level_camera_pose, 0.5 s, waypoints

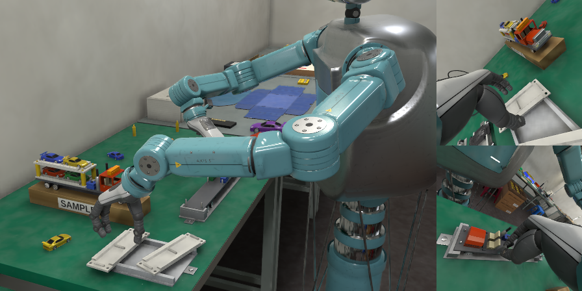R -8 529 1224, 2 100 -3, 63 -4 -78, 0, tips 15 36 124, 16 55 125, 7 45 62. L -200 534 878, 0 100 0, 91 0 -41, 64, tips 15 -7 124, 24 -86 125, 6 -87 125. Base. Camera 589, 0 36 93, 100 -1 0
R498632556502600497563496422000t500500500i500500500m500500500 L450633470500600500591500459064t500500500i500500500m500500500 B500500500

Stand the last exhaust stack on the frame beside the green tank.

R498632556503600498563497422002t500498500i500502500m500500501 L449639470500600500591500458065t499500500
